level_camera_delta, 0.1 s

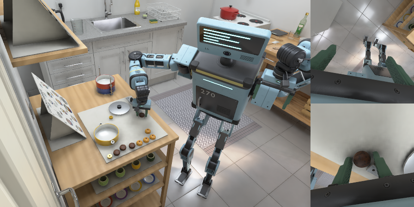R -33 946 1088, 1 99 14, -100 0 8, 46. L 513 535 740, 0 100 0, -85 0 53, 110. Base. Camera 970, 4 62 79, 100 -6 0

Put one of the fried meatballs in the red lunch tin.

R500500500500500500500 L500500500 B500500500
